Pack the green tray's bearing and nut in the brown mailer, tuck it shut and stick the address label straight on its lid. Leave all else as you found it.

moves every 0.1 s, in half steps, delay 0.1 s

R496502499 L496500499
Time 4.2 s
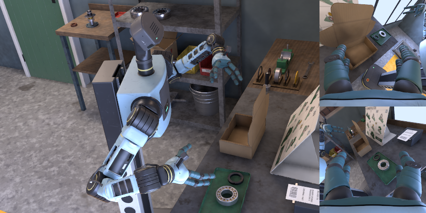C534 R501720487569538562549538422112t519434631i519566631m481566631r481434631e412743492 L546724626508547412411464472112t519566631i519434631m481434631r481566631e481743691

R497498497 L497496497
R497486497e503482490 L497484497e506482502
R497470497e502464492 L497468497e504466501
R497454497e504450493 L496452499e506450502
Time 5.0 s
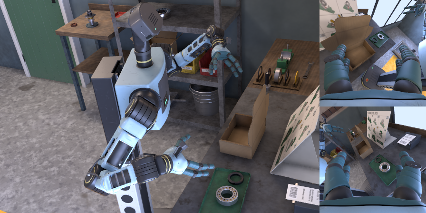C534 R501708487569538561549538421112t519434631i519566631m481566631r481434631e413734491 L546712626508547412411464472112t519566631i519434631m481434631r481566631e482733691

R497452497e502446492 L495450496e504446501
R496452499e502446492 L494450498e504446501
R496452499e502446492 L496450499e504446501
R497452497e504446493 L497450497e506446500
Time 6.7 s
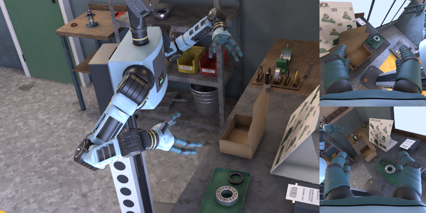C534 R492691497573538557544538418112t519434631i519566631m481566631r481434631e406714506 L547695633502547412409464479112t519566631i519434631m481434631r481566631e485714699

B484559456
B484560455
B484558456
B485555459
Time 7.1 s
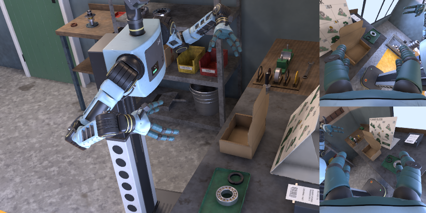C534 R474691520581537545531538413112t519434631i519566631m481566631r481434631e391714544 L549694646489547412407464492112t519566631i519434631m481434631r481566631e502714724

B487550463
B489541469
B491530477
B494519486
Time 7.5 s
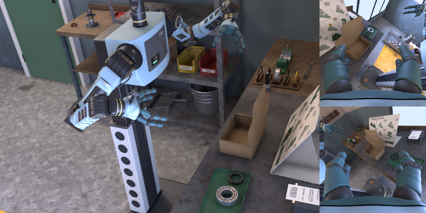C534 R469691538585538537523537410112t519434631i519566631m481566631r481434631e386714568 L555695657481546413407464501112t519566631i519434631m481434631r481566631e513714737

hold
hold
hold
hold
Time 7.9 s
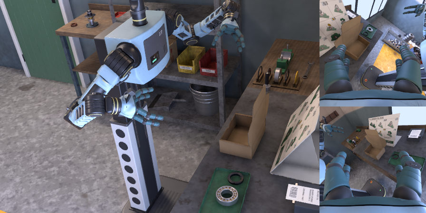C534 R467691538585538536522538410112t519434631i519566631m481566631r481434631e386714570 L554695656480547414407464502112t519566631i519434631m481434631r481566631e514714738

hold
hold
hold
hold
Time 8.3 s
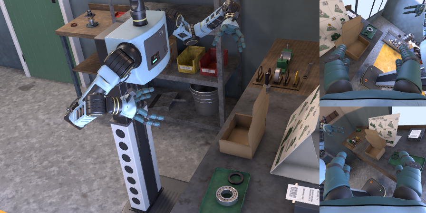C534 R468691538585538536522538410112t519434631i519566631m481566631r481434631e386714570 L555695657480547414407464502112t519566631i519434631m481434631r481566631e514714738

hold
hold
L497496497497500503500
L490488491493500515500
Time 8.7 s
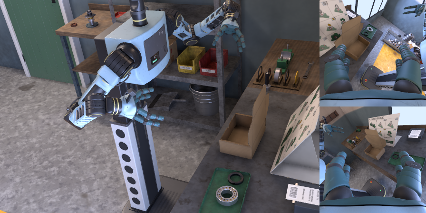C534 R468691538585538537522538410112t519434631i519566631m481566631r481434631e386714570 L555695656480547414407464502112t519566631i519434631m481434631r481566631e514714738

L482476478485500529500e503500499
L473460466479500548500e503500499
L466444456472500569500e503500499
L464426453468502590500e503502497
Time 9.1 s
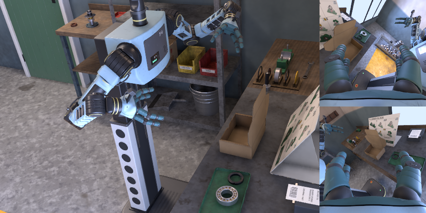C534 R468691538585538536522538410112t519434631i519566631m481566631r481434631e386714570 L551690652472534410415447506112t519566631i519434631m481434631r481566631e515714738

L468410454464504615500e504504495
L481394461464510637500e506504494
L502384467465518659500e507504492
L535380475470528679500e512504489
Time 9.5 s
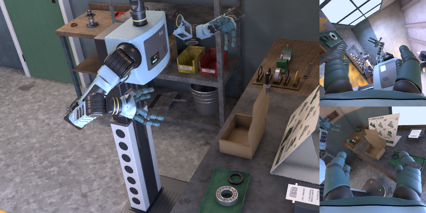C534 R468691538585538536522538410112t519434631i519566631m481566631r481434631e386714570 L546673644460492409468408522112t519566631i519434631m481434631r481566631e516714737

L571386480473538695500e517504486
L611406480475548708500e522502484
L642444473478560719500e526500483
L662498458481570731500e527498481
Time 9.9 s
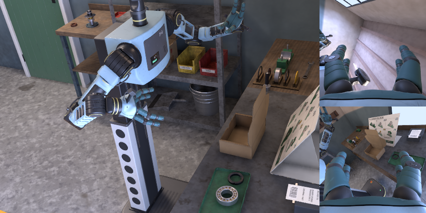C534 R468691538585538536522538410112t519434631i519566631m481566631r481434631e386714570 L559654640482441421573438529112t519566631i519434631m481434631r481566631e519714735

L663558435483578738500e529496482
L644612413488580741500e533492481
L605646392494578737500e543484478
L554654381505572726500
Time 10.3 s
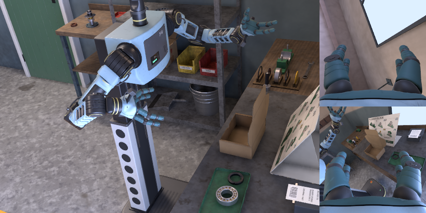C534 R468691538585538536522538410112t519434631i519566631m481566631r481434631e386714570 L590666627538452421562576483112t519566631i519434631m481434631r481566631e527712731

L498642380521566710500
L448624398540558688500e569446473
L420608435558548658500e566438476
L418594481573534621500e559430485
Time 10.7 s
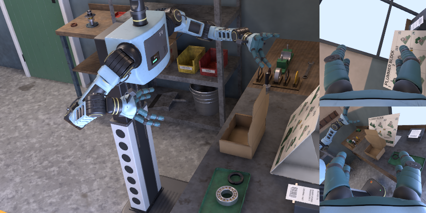C534 R468691538585538536522538410112t519434631i519566631m481566631r481434631e386714571 L588688609533504406461592490112t519566631i519434631m481434631r481566631e535707727

L441582528583518584500e551428491
L472570564586504554500e542430494
L496556589584494534500e533434496
L507540600578488524500e523444499
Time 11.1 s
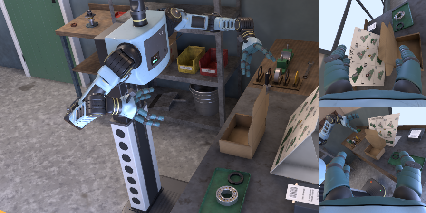C534 R468691538585538537522538410112t519434631i519566631m481566631r481434631e386714570 L579705615509561422422553533112t519566631i519434631m481434631r481566631e545693726

L512524602570484518500e520448496
L512512596560482515500e515456498
L512504583551482510500e513462498
L508500568539484508500
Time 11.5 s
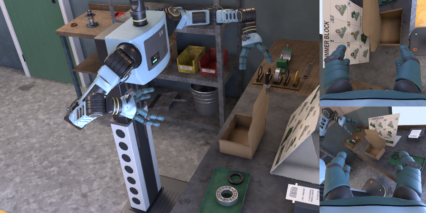C534 R468691538585538537522538410112t519434631i519566631m481566631r481434631e386714570 L580709630508584447415533541112t519566631i519434631m481434631r481566631e547686726

L505496550528490504500
L503496530516494503500
hold
hold
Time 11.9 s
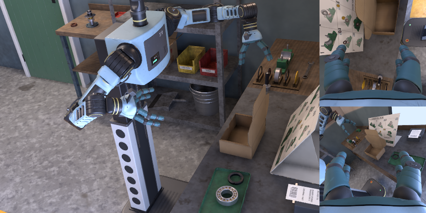C534 R468691538585538537522538410112t519434631i519566631m481566631r481434631e386714570 L582709638508592461412525540112t519566631i519434631m481434631r481566631e548683726

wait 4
L497498503
hold
hold
hold
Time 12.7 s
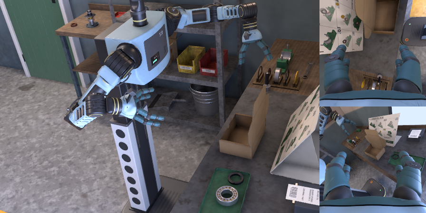C534 R468691538585538537522538410112t519434631i519566631m481566631r481434631e386714570 L582709638508592461412524540112t519566631i519434631m481434631r481566631e548683726

hold
R501496503503500499500
R508490507508498494500
R519480512521496488500e506502494
R533466516534492479500e510502488
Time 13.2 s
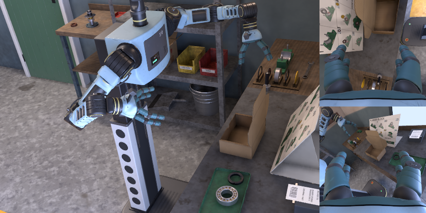C534 R469691538585535538523540411112t519434631i519566631m481566631r481434631e386714570 L582709638508592461412524540112t519566631i519434631m481434631r481566631e548683726

R544450520550488474500e515506479
R552436520566486468500e518508474
R556424515583482467500e522510471
R557414505602480469500e527510468
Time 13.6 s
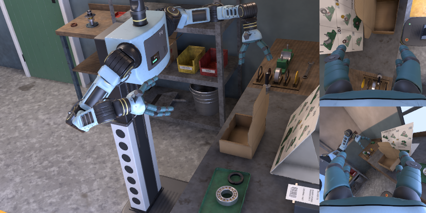C534 R477681542586508551536560429112t519434631i519566631m481566631r481434631e388715567 L582709638508592461412524540112t519566631i519434631m481434631r481566631e548682726

R560410487622474473500e532512466
R566418464639468483500e535510461
R578438436657462494500e538508457
R597472411672456507500e538506457
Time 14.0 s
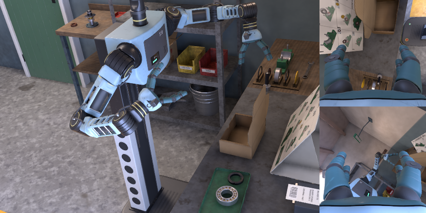C534 R488666539575458552554584491112t519434631i519566631m481566631r481434631e393716560 L582709638508592461412524540112t519566631i519434631m481434631r481566631e548682726

R621522395683452523500e540504458
R646588395693446541500e541502456
R670660412701440560500e541496456
R684728448712434578500e545490451
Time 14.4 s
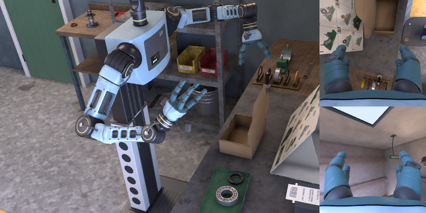C534 R509670521573433510531546583112t519434631i519566631m481566631r481434631e400717552 L582709638508592461412524540112t519566631i519434631m481434631r481566631e548682726

R679762497719432589500e551484445
R650750536713438591500e554476439
R611698555696452584500
R574640552673472577500e554462439
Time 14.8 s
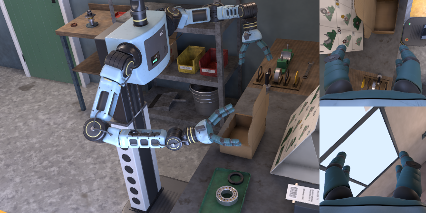C534 R539712519598483488498435576112t519434631i519566631m481566631r481434631e409715543 L582709638508592461412524540112t519566631i519434631m481434631r481566631e548682726

R546592540654492571500e551458443
R526562525639510566500e548454446
R508542509627526564500e545448449
R492532498615540563500e540444454
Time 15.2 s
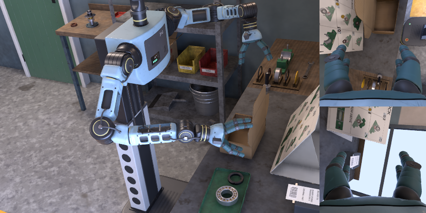C534 R547730525594534499534407488112t519434631i519566631m481566631r481434631e419707532 L582709638508592461412524540112t519566631i519434631m481434631r481566631e548682726

R478524489604552562500e534444458
R464518482592562560500e528446465
R453512475583570557500e524450470
R446506471572576552500e518452474
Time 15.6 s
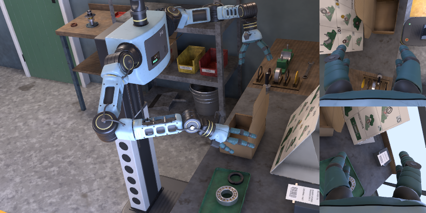C534 R543735523578562500547441435112t519434631i519566631m481566631r481434631e423700527 L582709638508592461412524540112t519566631i519434631m481434631r481566631e548682726

R441502469562578549500e515456479
R439498468552578543500e512460483
R438492470543576538500e510464486
R440490471534570533500e505470489
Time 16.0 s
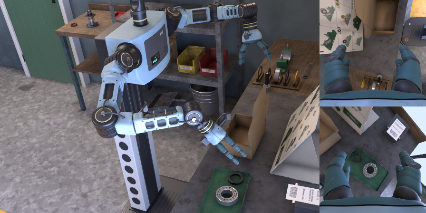C534 R532736517554584495515484402112t519434631i519566631m481566631r481434631e425690522 L582709638508592461412524540112t519566631i519434631m481434631r481566631e548682726

R445488475527564529500e507474492
R450488478521556525500e504478493
R459488485517548520500e504482495
R466490487510538514500
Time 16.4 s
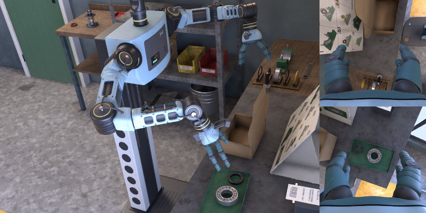C534 R524734513540591491485497401112t519434631i519566631m481566631r481434631e425686521 L582709638508592461412524540112t519566631i519434631m481434631r481566631e548682726

R477492493507526511500
R484496497
R492498500
R497498501500502500500
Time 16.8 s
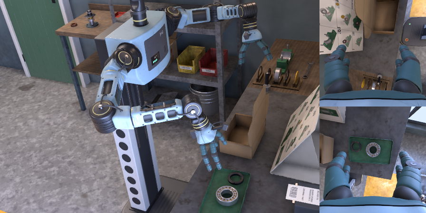C534 R520733511533594490470500404112t519434631i519566631m481566631r481434631e425684521 L582709638508592461412524540112t519566631i519434631m481434631r481566631e548682726

hold
hold
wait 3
R495498503
hold
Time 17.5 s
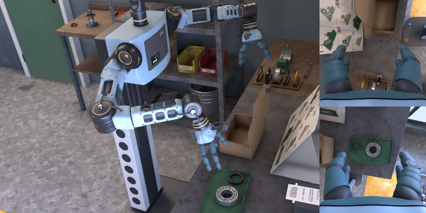C534 R520733511533594490470500405112t519434631i519566631m481566631r481434631e425684521 L582709638508592461412524540112t519566631i519434631m481434631r481566631e548682726

hold
hold
hold
R499514502t500511500i500490500m500489500r500511500 L502504494t500489500i500511500m500511500r500489500
R499534502t500512500i500488500m500488500r500512500 L509512486t500488500i500512500m500512500r500488500
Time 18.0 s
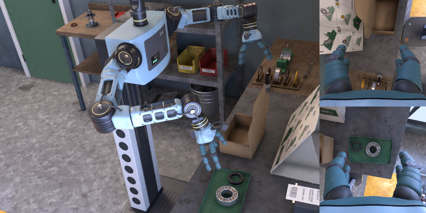C534 R520733511533594490470500405112t519434631i519566631m481566631r481434631e425684521 L582709638508592461412524540112t519566631i519434631m481434631r481566631e548682726

R499568502t500511500i500489500m500489500r500511500 L519524472t500489500i500511500m500511500r500489500
R498594499t500503500i500495501m500495501r500505501 L529534461t500489499i500510499m500510499r500489499
R500614500t500515501i500477501m500477501r500523501 L537544449t500489500i500511500m500511500r500489500
R500620500t500504501i500494501m500494501r500506501 L541548442501500498500t500489500i500511500m500511500r500489500
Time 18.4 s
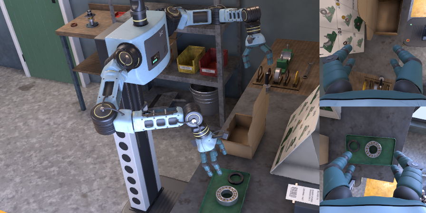C534 R520745511533594490470500405090t519447632i519553632m481553632r481447632e425687521 L585713633507592461412524540084t519550631i519449631m481449631r481551631e549684722

R504612499t500515500i500478499m500478499r500522499 L541548442t500488500i500512500m500512500r500488500
R507598498t500494499i500509498m500509498r500491498 L537544447t500488500i500511500m500511500r500489500
R507572498 L527536460t500488500i500511500m500511500r500489500
R504548501t500490499 L519526472t500488500i500512500m500512500r500488500
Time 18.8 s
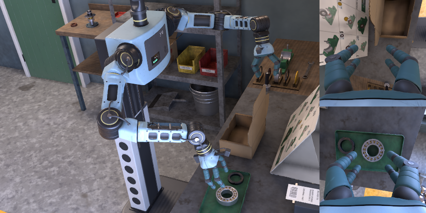C534 R521765511532594490470500405077t519452632i519545632m481545632r481455632e429696524 L593722622507592462412524540054t519533631i519463631m481463631r481536631e553689710

R501524503m500507499r500493499 L510514486t500495500i500512500m500512500r500488500
Lt500495500i500505500m500505500r500495500
R499502502 Li500505500m500505500r500495500
Lt500492499i500509498m500509498r500491498
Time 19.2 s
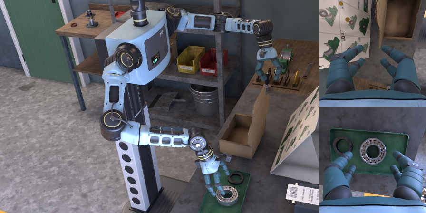C534 R521768511533594490470500405087t519448631i519551631m481551631r481449631e429697525 L595724620508592462412525540038t519526631i519472631m481472631r481527631e553689707

Lt500499499i500502499m500502499r500498499
R499498502 Lt500501500i500501500m500501500
Lr500502501
R499500502
R504508501
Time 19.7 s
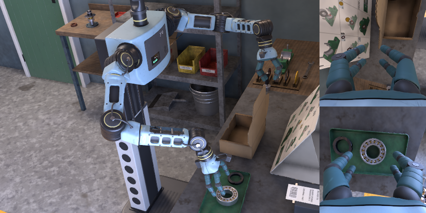C534 R522769511533594490470500405088t519448631i519552631m481552631r481448631e429697525 L595724620508592462412525540032t519524631i519476631m481476631r481524631e553689707

R509520499499500502500
R516538495e531520508
R523552494
R523556494
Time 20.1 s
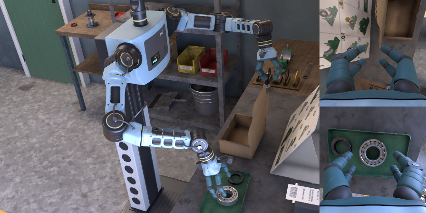C534 R523772510532594490470500405088t519448631i519552631m481552631r481448631e432699525 L595724621508592462412525540033t519525631i519476631m481476631r481525631e553689707

R516552497
R509540499
R504528501
hold
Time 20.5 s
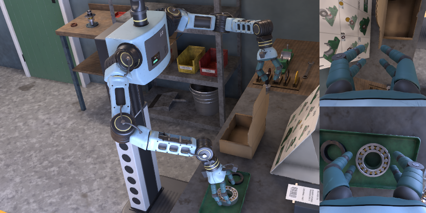C534 R526781509532594490470500405088t519448631i519552631m481552631r481448631e437704528 L595724620508592462412525540033t519525631i519476631m481476631r481525631e553689707

R499506502
hold
hold
hold
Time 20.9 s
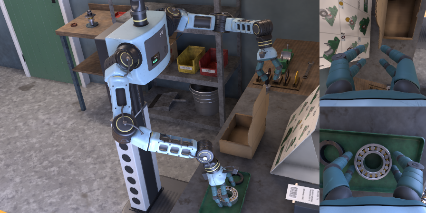C534 R527783509532594490470500405088t519448631i519552631m481552631r481448631e438705528 L595724621508592462412525540033t519525631i519476631m481476631r481525631e553689707

R497498501t500505500i500494500m500494500r500506500
Rt500511500i500488500m500488500r500512500
Rt500511500i500488500m500488500r500512500
Rt500502500i500495500m500495500r500505500
Rt500513500i500477499m500476499r500523499
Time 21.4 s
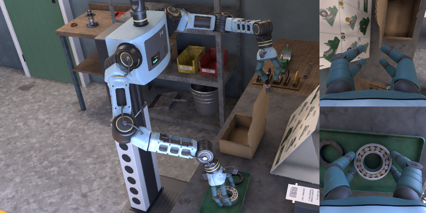C534 R527783509532594490470500405074t519455631i519545631m481546631r481454631e438705528 L595724621508592462412525540033t519525631i519476631m481476631r481525631e553689707

Rt500526496i500458491m500457491r500542491
Rt500533494i500450485m500449485r500551485
R497492501
R497482501
R497456501499500497500
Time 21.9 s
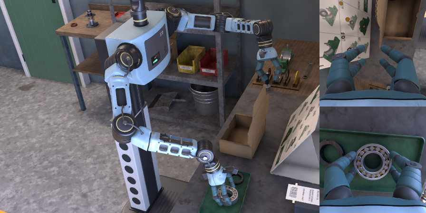C534 R527783509531594490470500405070t519457631i519543631m481544631r481456631e438705528 L595724621508592462412525540033t519525631i519476631m481476631r481525631e553689707

R500430506
R504414528
R509412553501498498500
R517426587501494498500
